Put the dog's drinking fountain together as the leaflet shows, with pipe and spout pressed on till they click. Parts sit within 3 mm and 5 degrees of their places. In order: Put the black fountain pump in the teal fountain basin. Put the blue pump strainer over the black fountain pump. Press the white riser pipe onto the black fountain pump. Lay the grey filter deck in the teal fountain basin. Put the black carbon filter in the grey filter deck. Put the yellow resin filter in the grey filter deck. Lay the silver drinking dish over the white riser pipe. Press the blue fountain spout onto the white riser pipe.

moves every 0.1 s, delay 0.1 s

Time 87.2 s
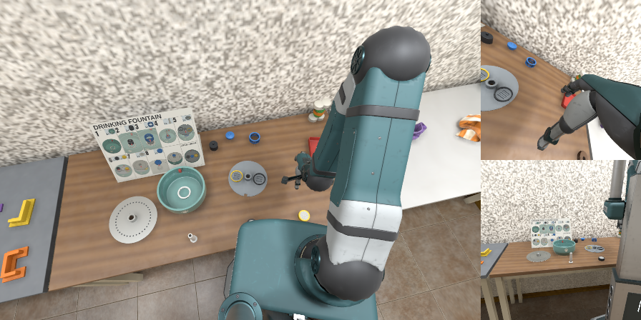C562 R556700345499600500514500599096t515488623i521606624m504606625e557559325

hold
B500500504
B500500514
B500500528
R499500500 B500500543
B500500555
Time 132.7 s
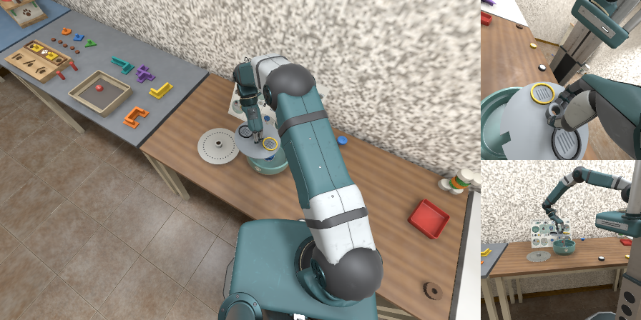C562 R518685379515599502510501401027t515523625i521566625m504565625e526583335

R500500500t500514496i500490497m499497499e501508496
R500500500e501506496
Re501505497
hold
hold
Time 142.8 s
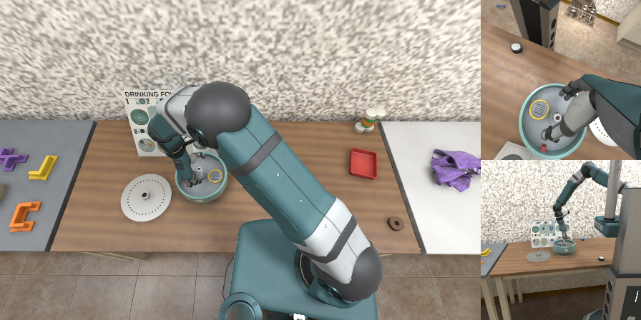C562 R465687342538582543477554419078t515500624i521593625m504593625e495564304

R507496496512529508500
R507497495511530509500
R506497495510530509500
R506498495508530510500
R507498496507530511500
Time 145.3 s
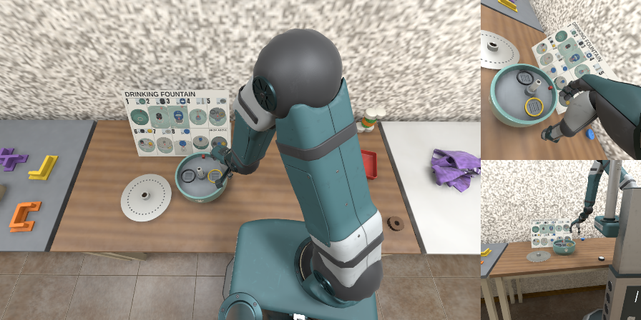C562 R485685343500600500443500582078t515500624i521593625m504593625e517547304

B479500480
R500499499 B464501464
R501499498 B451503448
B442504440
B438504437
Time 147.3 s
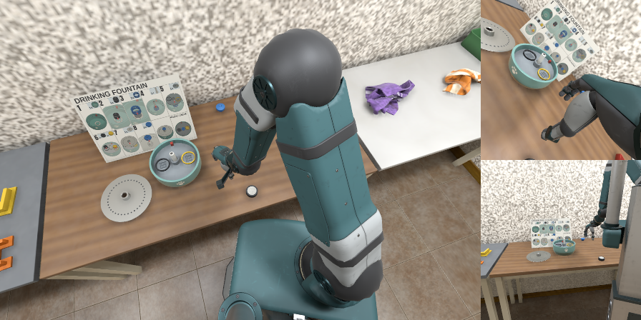C562 R489687343500600501445500583078t515500624i521593625m504593625e518548306

R543524493500509500500
R545533491500510500500
R541539490500510500500
R531542491500507500500
R520540493500505500500
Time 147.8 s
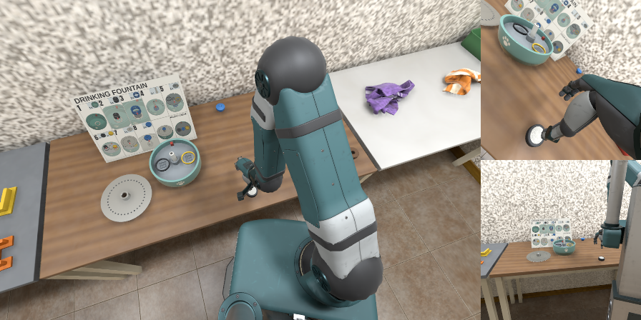C562 R508704338500600500458500591078t515500624i521593625m504593625e519564322

R511532495
R505520497
R502509499
hold
hold
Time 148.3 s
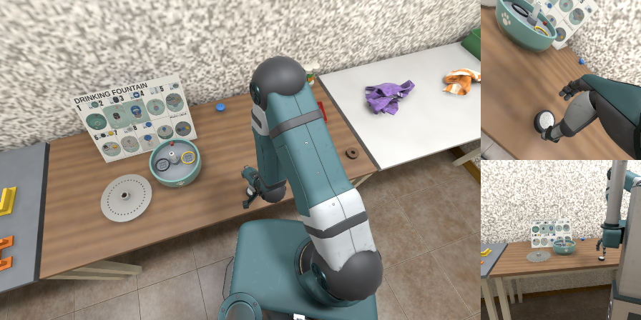C562 R511714337500600500460500592078t515500624i521593625m504593625e518575329

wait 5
R500500501
hold
hold
hold
R502506499t500506500i500495500m501495500
R504513498499501500500
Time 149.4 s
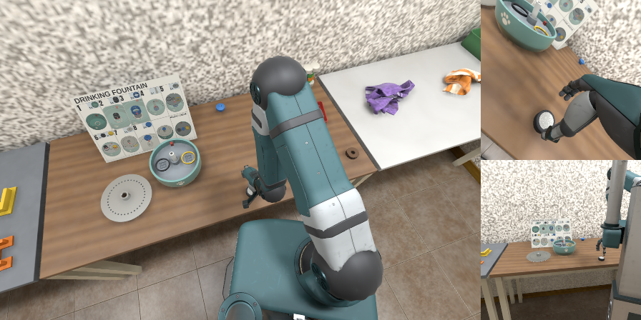C562 R511714337500600500460500592078t515500624i521593625m504593625e518576329

R506520498i500495500m500495500
R507524498500502500500t500505500i500495500m500495500
R505522498500501500500t500505500i500495500m500495500
R503516499t500505500i500495500m500495500
Rt500505500i500495500m500495500
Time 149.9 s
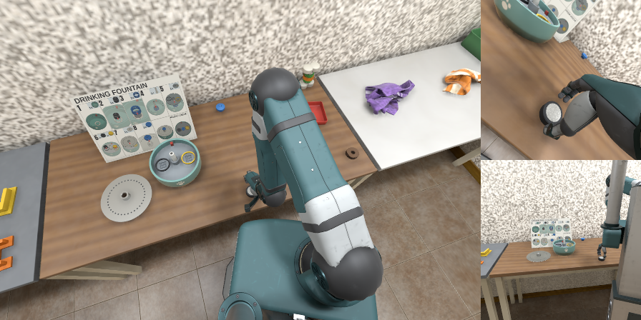C562 R513724336500600500462500593061t515509624i521584625m504585625e518587334

R500502500t500505500i500495500m500495500
R500500500t500504500i500495500m500495500
Rt500504500i500495500m500495500
Rt500504500i500495500m500495500
Rt500504500i500495500m500495500
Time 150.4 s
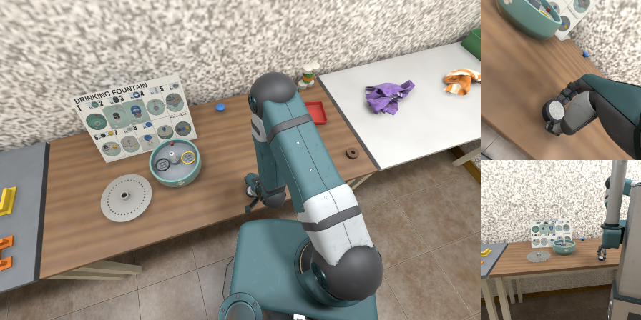C562 R513725336500600500462500593047t515515624i521577625m504577625e518588335

Rt500499500i501500500m500495500
Rm500499500
Rt500507499i500496499
Rt501515498i499491499m500498499
Rt501519497i499488498m500496499
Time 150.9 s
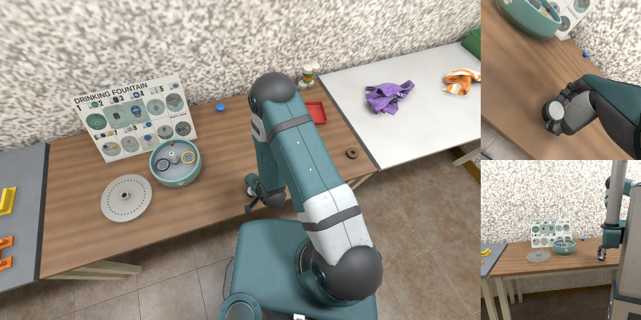C562 R513725336500600500462500593044t515516624i521576625m504575625e518588335

Rm500495498
Rt501517497i500487498m500494499
hold
R500498500
R500490500
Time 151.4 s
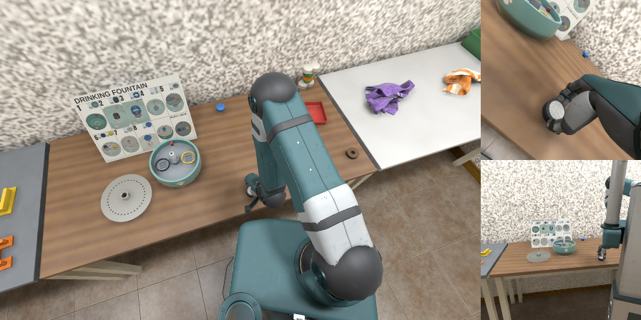C562 R513725336500600500462500593043t515517624i521575625m504574625e518587334

R498479501500499500500
R490466503500497500500
R480458505500495500500
R467458508500492500500
R458464510500490500500
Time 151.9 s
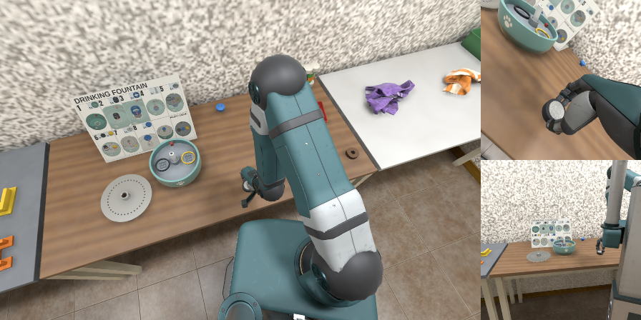C562 R506708338500600500456500590043t515517624i521575626m504574625e517568324

R451471512500489500500
R448476512500489500500
R446479512500490500500
R445480512500490500500
R445481512500491500500
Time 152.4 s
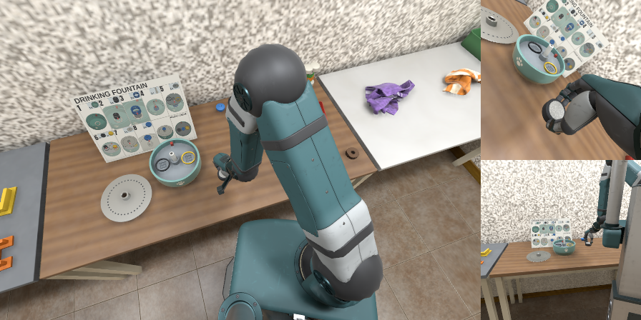C562 R480696345501600500440501580043t515517624i521575626m504574625e510556310

R445481513500492501500
R446481512500493501500
R445481512500493501500
R445481512500493500500
R445482513500494500500
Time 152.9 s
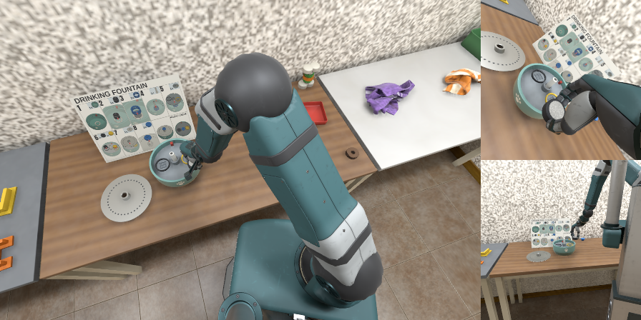C562 R452686351501600500430501571043t515517624i521575626m504574625e504556304

R445486513500494501500
R445491513500495501500
R448500512500495501500
R453511511500496501500
R465526508501497501500
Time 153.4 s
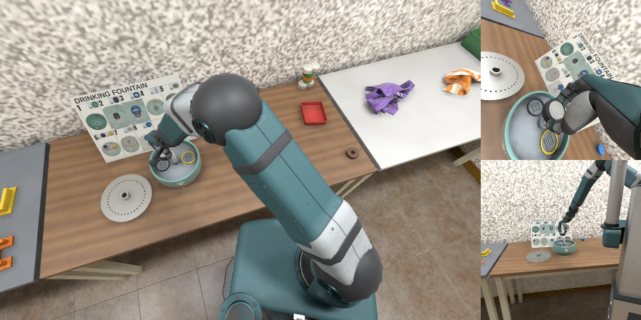C562 R425684358501600499424501564043t515517624i521575626m504574625e494565305

R477538505501498501500
R489544502
R497543500
R501532500
R501520500
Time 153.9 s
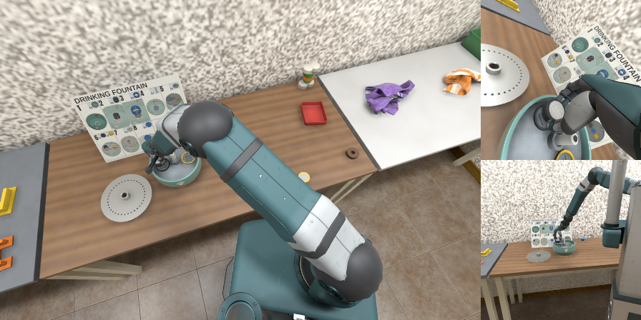C562 R419703359500600500422500563043t515517624i521575626m504574625e487582309

R501509500
hold
hold
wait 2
R500501500
R501503501
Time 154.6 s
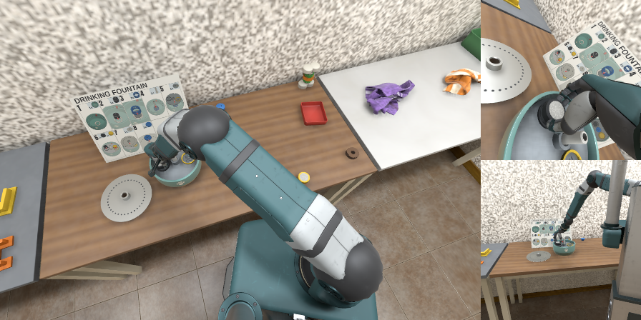C562 R419706359500600500422500563043t515517624i521575626m504574625e486584310

R501505502
R501505502
R501505501
R501505500
R501506500
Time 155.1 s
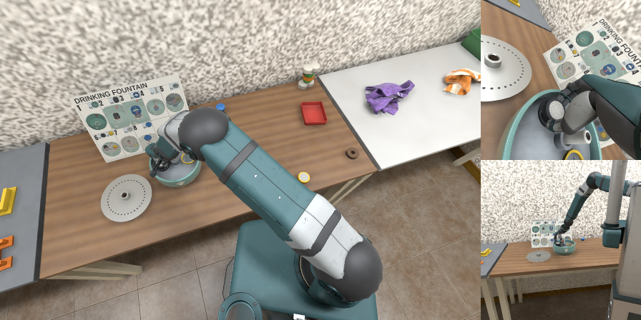C562 R419709360500600500422500563043t515517624i521575626m504574625e486586310

R500506500
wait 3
Rt501513498i499491498m500496498
Rt500505500i500497500m500498500
Rt500499500i500501500m500501500
R501499500t500497500i500503500m500503500
R501490500t500495500i500505500m500505500
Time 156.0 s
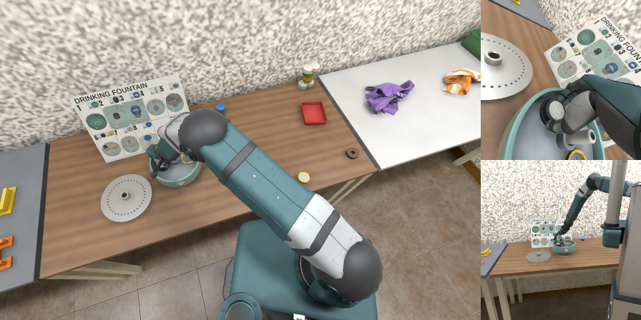C562 R419710360500600500422500563046t515515624i521576626m504575625e486587311

R502479500t500484500i500518500m500518500
R508466500499501500500t501486500i500516500m500517500
R518459499499502500500
R532461499500504500500t500497500i500502500
R544469498500505500500
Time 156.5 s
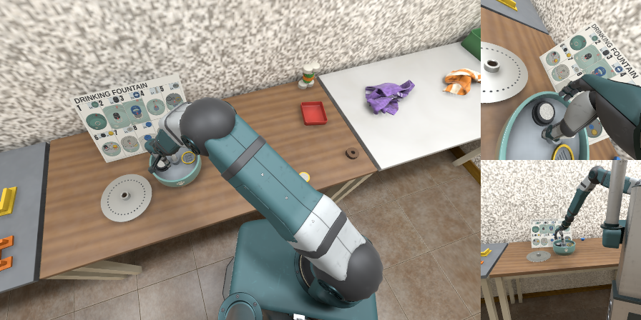C562 R424696360500600500424500565078t515500624i521594626m504593625e492572308

R552481497500506499500
R557490497499507499500t500501500
R559498497499508499500
R559503497500508500500
R560506497500509500500
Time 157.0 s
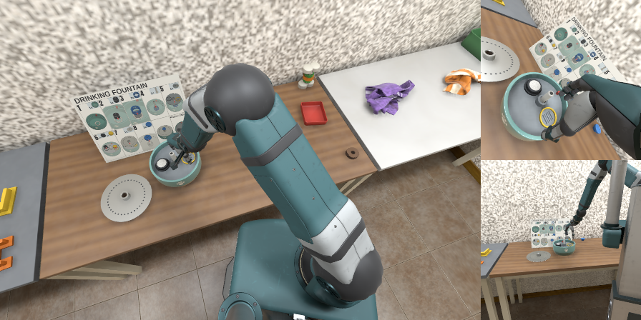C562 R451689358500600500432500574078t515500625i521593626m504594625e504559308

R560507497500509499500
R560507498499510499500
R559507498500510499500
R559508497500511500500
R559508497500512500500
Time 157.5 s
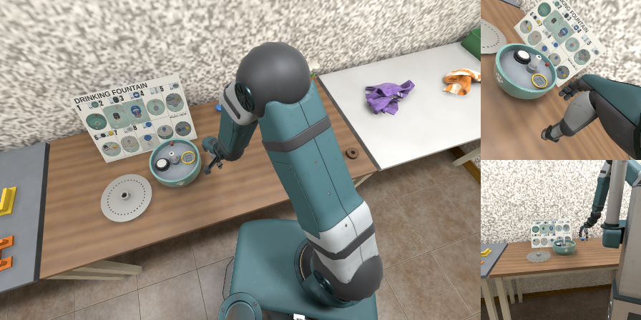C562 R481692356500600500446500584078t515501625i521593626m504594625e515555313

R560507498499513499500
R561507498499513499500
R561507497500514499500
R560508497500515500500
R560508497500515499500
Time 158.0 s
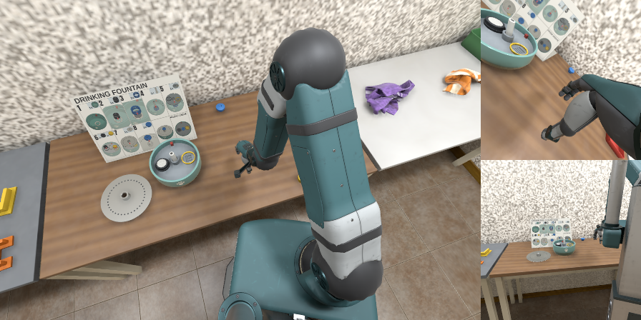C562 R511696354500600499467500594078t515501625i521593626m504594625e529556320

R561508497500516499500
R561507497500517499500
R561507498500517499500
R561507497500517499500
R561508497500518499500
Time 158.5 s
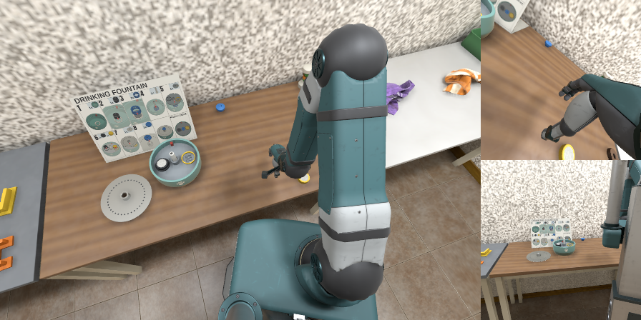C562 R540700353500600499496501600078t515501625i521593626m504594625e547559325

R561511497500518499500
R558515497500517499500
R549521497500514499500
R537526497500510499500
R522524499500506499500
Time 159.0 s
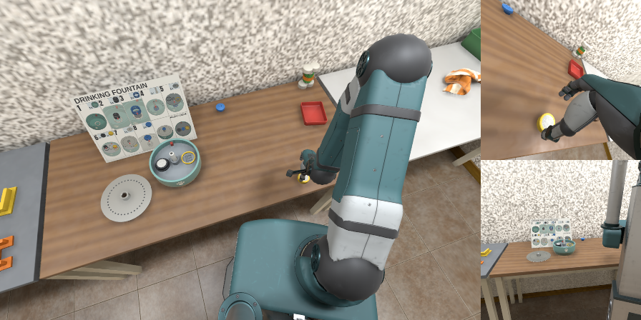C562 R566708351499600499523501597078t515501625i521593626m504594625e566568330

R511517499
R504508499
R501503500
hold
hold
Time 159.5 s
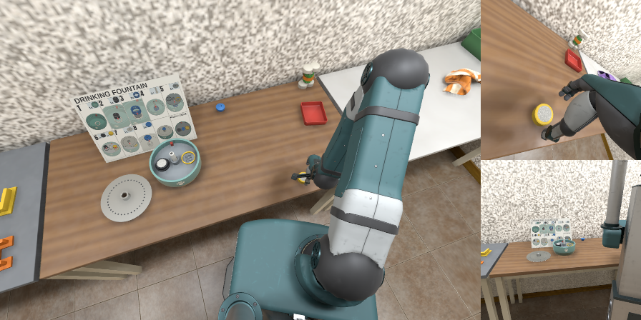C562 R571714351500600499527501596078t515501625i521593626m504594625e569573332

hold
R500506500t500504500i500497499m500495500
R499513501
R498521501t500504500i500497500m500495500
R498524502501500500500t500504500i500494500m500495500
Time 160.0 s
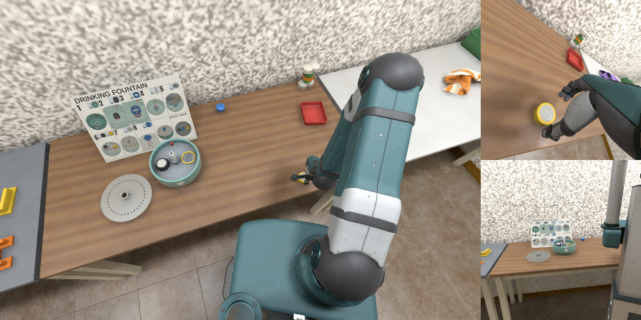C562 R570718351500600499527501596070t515504625i521590625m504589625e569578334

R499521501t500504500m500495500
R499515500t500504500m500495500
R500507500t500504500i500495500m500495500
R500502500t500504500i500495500m500495500
Rt500504500i500495500m500495500
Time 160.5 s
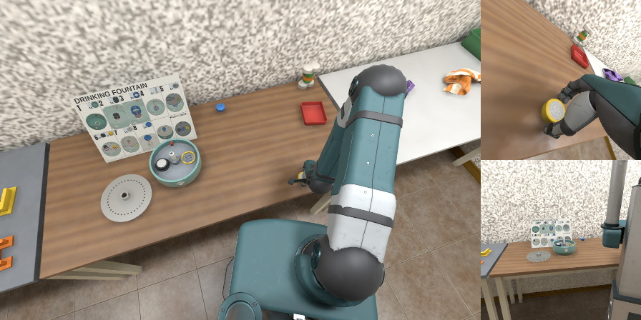C562 R570725351500600500527500596057t515510625i521582625m504581625e570585337

Rt500504500i500495500m500495500
Rt500504500i500495500m500495500
Rt500504500i500495500m500495500
Rt500504500i500495500m500495500
Rt500499500i499500500m500495500
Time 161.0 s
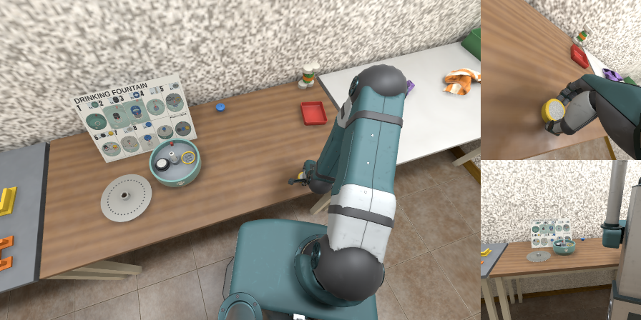C562 R570725351500600500527500596046t515514625i521575625m504574625e570585337

Ri500501500m500495500
Rt500505500i500497500m500499500
Rt501513498i500492499m500499499
Rt501520497i500489498m500497498
Rt501519497i500489498m500495498
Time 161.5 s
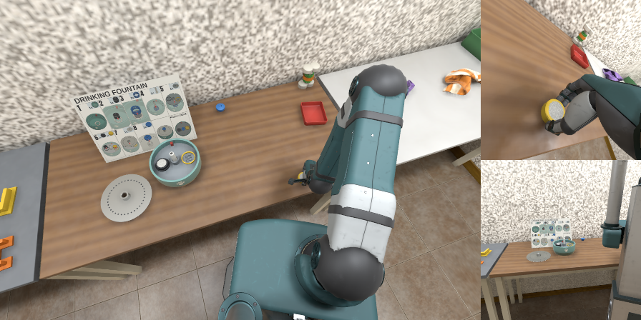C562 R570725351500600500527500596043t515516624i521574626m504573625e570585337

Rt501518497i500487497m500493498
R500499500
R499490500
R497479500500499500500i499488498
R489468502500496500500
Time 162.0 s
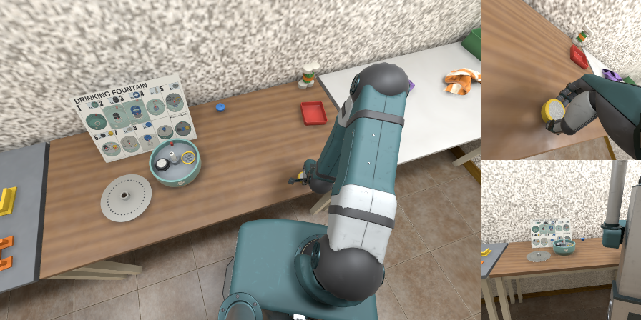C562 R569721351500600500526500597042t515515624i522574625m504572625e569581335

R478463503500493500500
R464466505500489500500
R453473507500486500500
R446482508499484500500
R443488509500483500500
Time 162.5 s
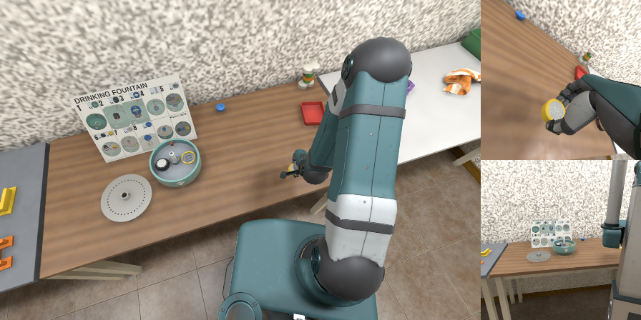C562 R551706354500600500506500600042t515516624i521574625m504572625e553565330

R441492509500483501500
R441494508500484501500
R440494508500484501500
R440494508500485501500
R440494508500485501500
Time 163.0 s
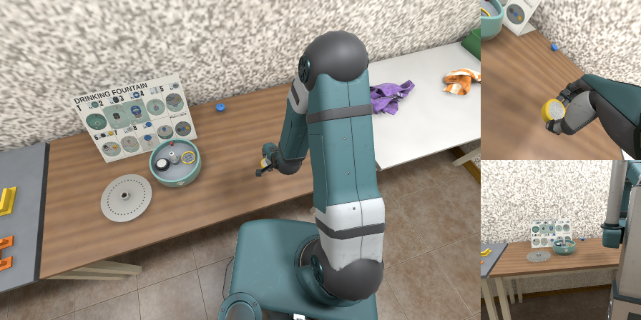C562 R522702358500600500478500597042t515516624i521574625m504572625e534562326

R441495508500486500500
R441494508500486500500
R441494508500487501500
R441494508500488501500
R441494507500489501500
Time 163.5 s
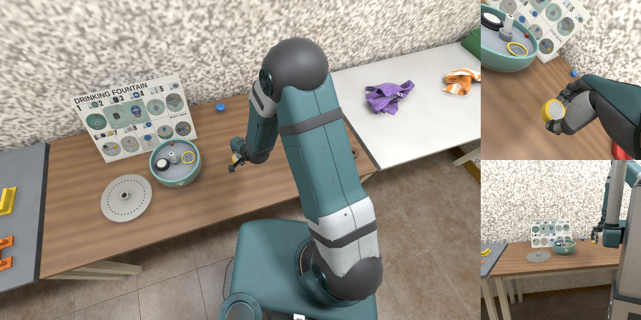C562 R493700363501600500455500589042t515516624i521574625m504572625e519561320

R441494507500489501500
R442494507500490500500
R442494507500491500500
R442495507500491501500
R443498507500492501500
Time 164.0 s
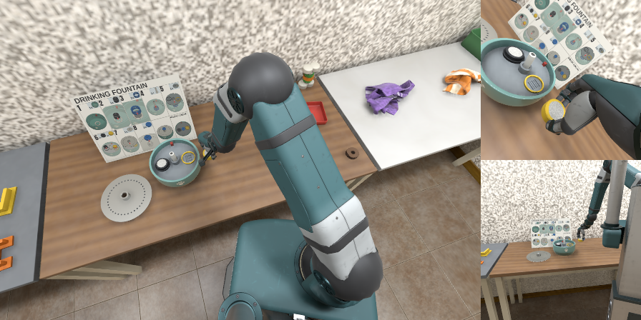C562 R464697367501600499440501580042t515516624i521574625m504572625e507565316

R447504506500493501500
R458513505500494500500
R471521503501496500500
R485521501
R495516500
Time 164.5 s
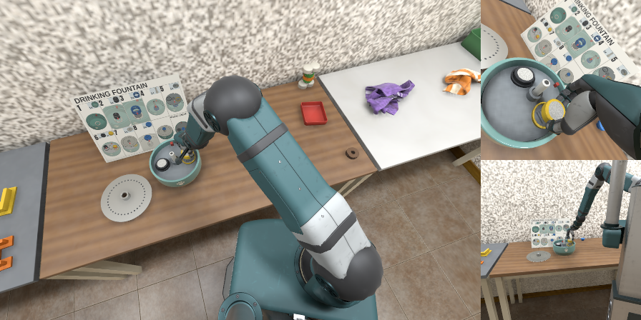C562 R445704369501600500433501574042t515516624i521574625m504572625e498576316

R500508500
R500503499
R500500500
R500500499500500500500
hold
hold
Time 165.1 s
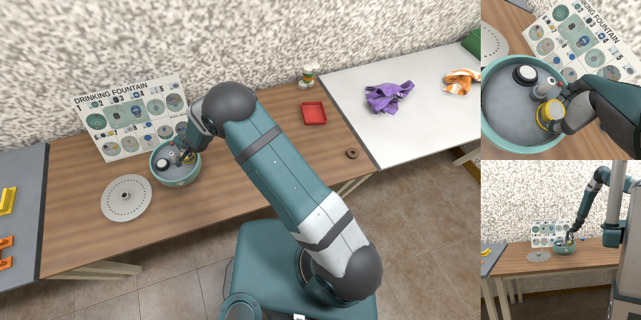C562 R445706369500600500433500574042t515516624i521574625m504572625e497577317

hold
R501501500
R502502500
R503504500
R502505500
R501506500
R501506500
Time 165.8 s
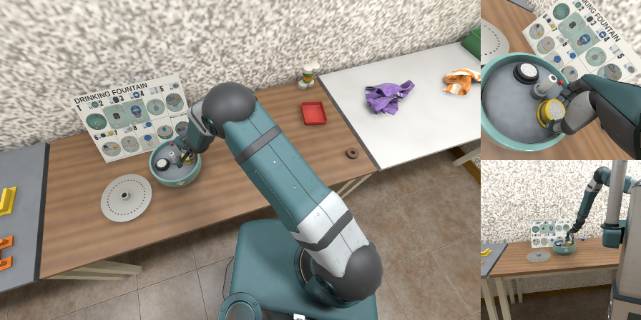C562 R446708369500600500433500575042t515516624i521574625m504572625e497579317

R501506499
R500505500
hold
R500501500
hold
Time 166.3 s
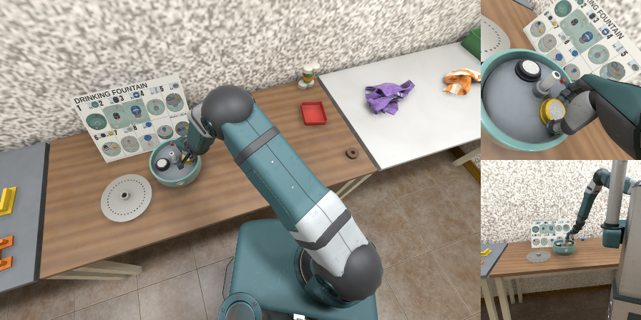C562 R446710369500600500433500575042t515516624i521574625m504572625e496580318

hold
Rt501512498i499492498m501496499
Rt500503500i500498500m500499500
Rt500499500i500502500m500502500
R500498500t500497500i500504500m500504500
R500490500t500494500i500508500m500509500
R499478500t500490500i500511500m500512500
R493465498500499500500t500495500i500508500
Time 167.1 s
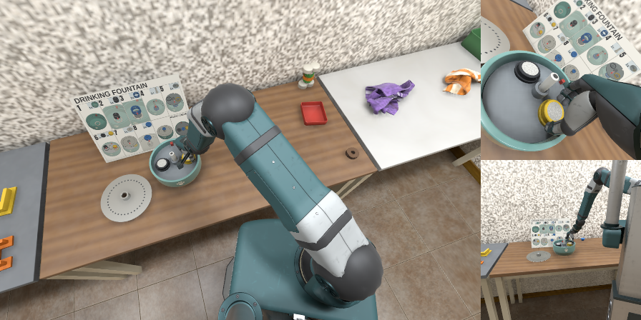C562 R446706369500600500433500575058t515509624i521582626m504581625e497577317

R484458495500497500500t500499500i500503500
R469461491500495500500
R457470487500493500500
R448483484500492500500
R445492483500491500500
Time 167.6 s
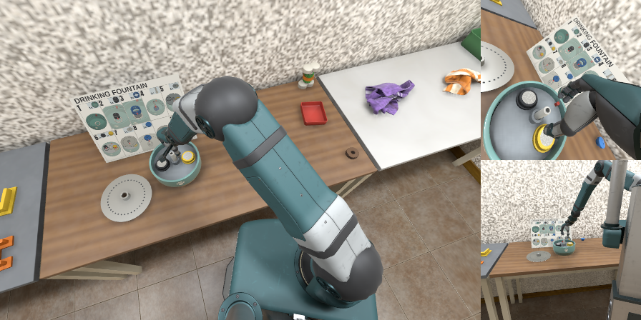C562 R429689364500600500426500568063t515508624i521585626m504586625e494570309

R445500482500491500500
R447504480500492501500
R452507472500492501500
R456508463500491501500
R459509457500490501500
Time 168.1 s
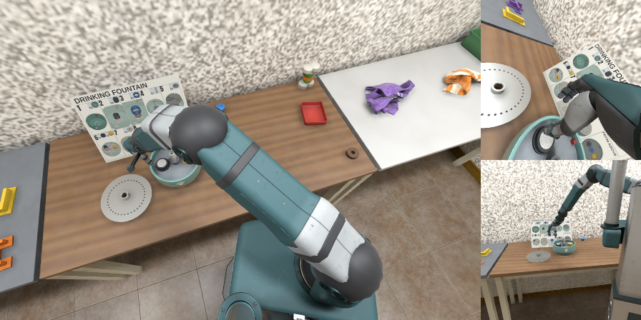C562 R403691352500600500417500556063t515508624i521585626m504586625e483579302

R461512455500490501500
R463518457500491501500
R466524459500492500500
R474531467500494500500
R482534477500496501500
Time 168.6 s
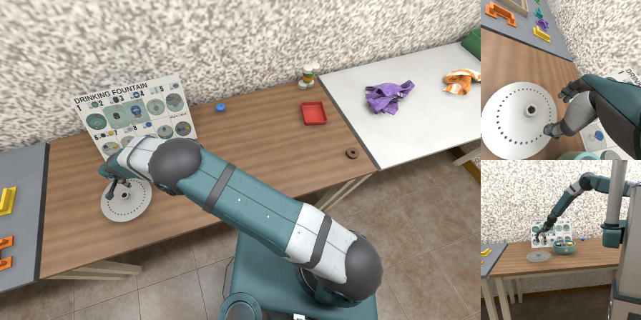C562 R386702331500600500409500542063t515508624i521585626m504586625e474591294

R490529488500498501500
R495519494
R499509498
hold
hold
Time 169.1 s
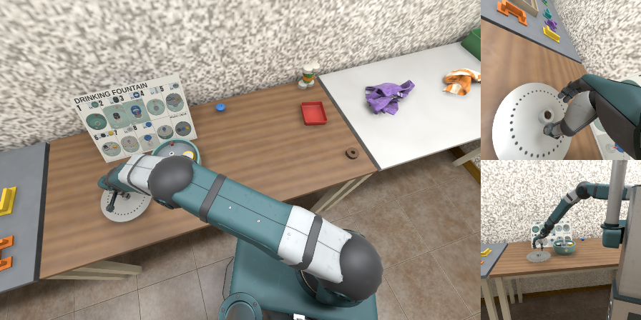C562 R383711328500600500409500541063t515508624i521585626m504586625e471600293

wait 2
R500506502t500505500i500496500m500495500
R499513503
R499521504t500505500i500496500m500495500
R499525504t500504500i500495500m500495500
R500522503t500504500i500495500m500495500
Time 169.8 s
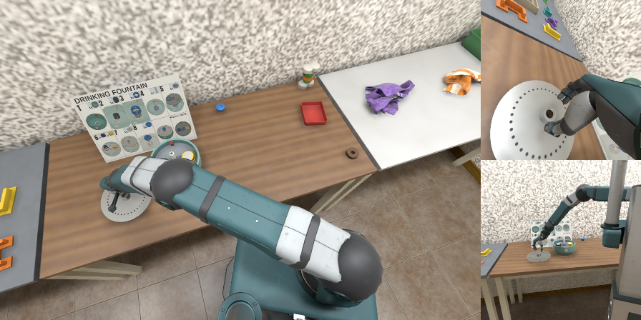C562 R383717329500600500409500541053t515512624i521581626m504581625e471608294

R500516502500500500500t500504500i500495500m500495500
Rt500504500i500494500m500495500
R500502500t500504500i500494500m500495500
Rt500504500i500494500m500495500
Rt500504500i500494500m500495500
